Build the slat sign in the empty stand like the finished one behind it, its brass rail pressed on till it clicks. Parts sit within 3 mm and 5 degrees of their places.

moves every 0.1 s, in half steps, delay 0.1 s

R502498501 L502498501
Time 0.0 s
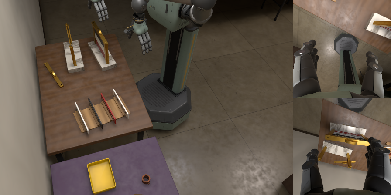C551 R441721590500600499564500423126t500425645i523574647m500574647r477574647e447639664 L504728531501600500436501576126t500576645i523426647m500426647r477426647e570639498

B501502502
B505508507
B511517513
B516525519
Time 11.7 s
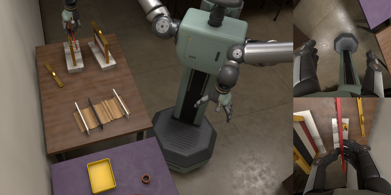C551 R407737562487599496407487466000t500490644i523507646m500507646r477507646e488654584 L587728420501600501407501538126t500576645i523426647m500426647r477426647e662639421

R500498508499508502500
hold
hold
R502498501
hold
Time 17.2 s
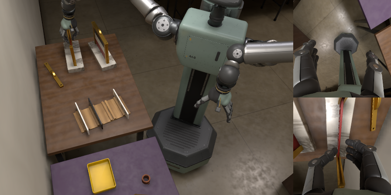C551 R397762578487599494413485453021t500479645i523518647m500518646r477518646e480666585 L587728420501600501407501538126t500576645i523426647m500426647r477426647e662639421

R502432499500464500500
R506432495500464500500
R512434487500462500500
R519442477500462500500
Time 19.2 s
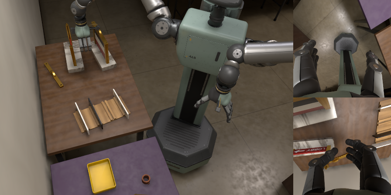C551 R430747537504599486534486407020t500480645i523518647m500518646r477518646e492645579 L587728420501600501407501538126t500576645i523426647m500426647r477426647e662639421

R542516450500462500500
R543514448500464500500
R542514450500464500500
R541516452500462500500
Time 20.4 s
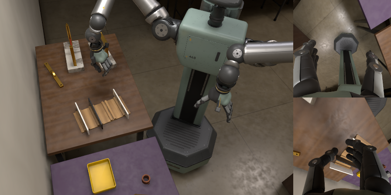C551 R457758503513599494592486464020t500480645i523518647m500518646r477518646e478647566 L587728420501600500407501538126t500576645i523426647m500426647r477426647e662639421

R542514450500462500500
R542514450500462500500
R543516448498464499500
R543516448498464499500
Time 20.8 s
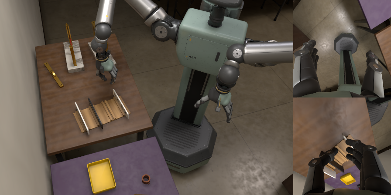C551 R466761492513599498599486492020t500480645i523518647m500518646r477518646e470651557 L587728420501600500407501538126t500576645i523426647m500426647r477426647e662639421

R545516449500462500500
R542516450500462500500
R541522452500464500500
R539526453498464499500
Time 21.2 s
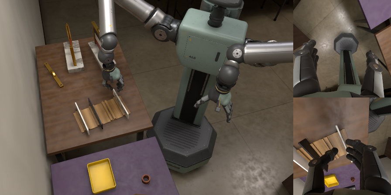C551 R474765480514599502597486520020t500480645i523518647m500518646r477518646e463654543 L587728420501600500407501538126t500576645i523426647m500426647r477426647e662639421

R535534460499466498500
R527538473501470498500
R515536486500480500500
R506526495498492499500
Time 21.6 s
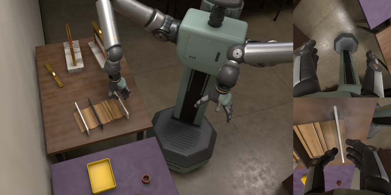C551 R481773472513599506589486544020t500480645i523518647m500518646r477518646e461654526 L587728420501600500407501538126t500576645i523426647m500426647r477426647e662639422

R501514502
hold
hold
hold
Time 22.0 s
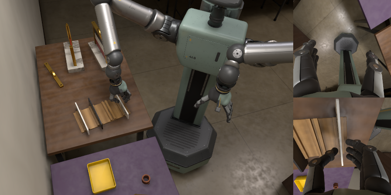C551 R482777471513599506587486547020t500480645i523518647m500518646r477518646e461656523 L587728420501600500407501538126t500576645i523426647m500426647r477426647e662639422

R504512499t500502500i500498500m500499500r500499500
R507528498498500501500t500505500i500495500m500496500r500496500
R504536499
R504538501t500505500i500495500m500496500r500496500
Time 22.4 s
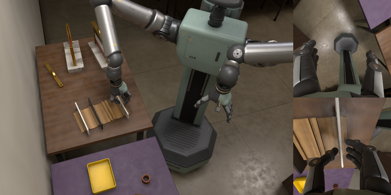C551 R482780471513599505587486547018t500481645i523516647m500517646r477517646e460658521 L587728420501600501407501538126t500576645i523426647m500426647r477426647e662639421

R504530501t500505500i500495500m500496500r500496500
R502520501t500505500i500495500m500496500r500496500
R502510501t500505500i500495500m500496500r500496500
Rt500505500i500495500m500496500r500496500
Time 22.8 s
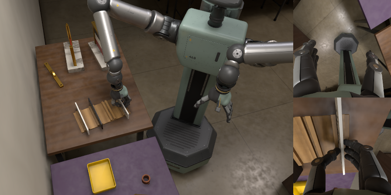C551 R482787471513599505587487547008t500487645i523511647m500513646r477512646e458661518 L587728420501600501407501538126t500576645i523426647m500426647r477426647e662639421

Rt500499500i500499500m500496500r500496500
Rt500499500i500500499m500496500r500495500
Rm500495500r500499500
Rt500508497i500495498m500498499r500497499
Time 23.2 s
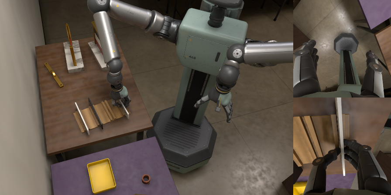C551 R482787471513599505587487547004t500487645i523509647m500509647r477509647e458662518 L587728420501600501407501538126t500576645i523426647m500426647r477426647e662639422

Rt500523488i500487495m500491495r500490495
Rt500535477i500480491m500484491r500483491
R501498502t500537474i500478489m500481489r500480489
R501494502t500535475m500481490
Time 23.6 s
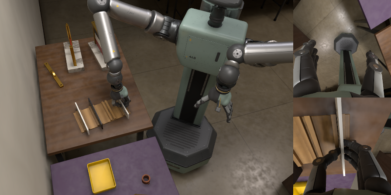C551 R482787471513599505587487547000t500490644i523508646m500508646r477507646e458662518 L587728420501600501407501538126t500576645i523426647m500426647r477426647e662639421

R501476502
R501458502500502500500t500534476
R498450506500514500500
R492450512500528500500
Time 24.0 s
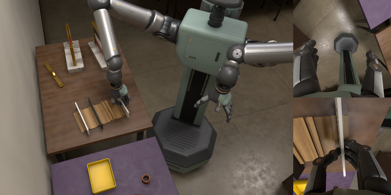C551 R482783471513599505588487546000t500490644i523508646m500507646r477507646e459659521 L587728420501600501407501538126t500576645i523426647m500426647r477426647e662639422

R483454522500536500500
R476458531500538500500
R475464536500538500500
R474468538501538502500e510498564
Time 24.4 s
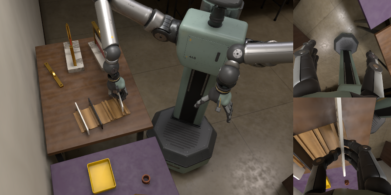C551 R479773475514599501596486524000t500490644i523508646m500507646r477507646e460659535 L587728420501600501407501538126t500576645i523426647m500426647r477426647e662639421

R473472540502538501500e516492557
R472474540502538501500e521488554
R472474540501538502500e524486551
R471474541500538500500e529480548
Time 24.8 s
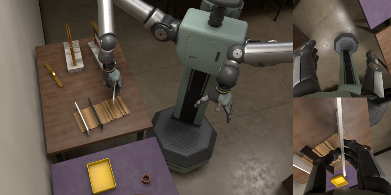C551 R473768482514599498599486499000t500490644i523508646m500507646r477507646e463658550 L587728420501600501407501538126t500576645i523426647m500426647r477426647e662639421

R471476541500538500500
R472476540502538501500
R473476540502538501500
R472476540501538502500
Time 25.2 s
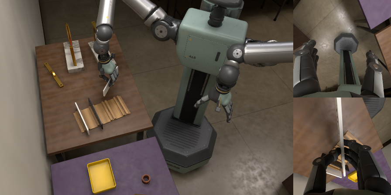C551 R466763492513599494593486467000t500490644i523508646m500507646r477507646e470653561 L587728420501600501407501538126t500576645i523426647m500426647r477426647e662639421

R473476540499538502500
R473476540500536500500
R473476540500538500500
R473476540500538500500
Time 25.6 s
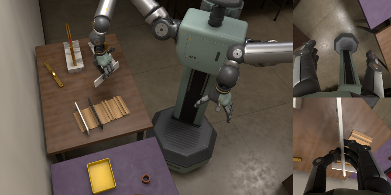C551 R459758500510599490580486441000t500490644i523507646m500507646r477507646e478650569 L587728420501600501407501538126t500576645i523426647m500426647r477426647e662639421

R472476540502538501500t500534477i500478488e532484520
R473476540502538501500e530486517
R473476540499538502500e529490521
R472474540499538502500e521506529
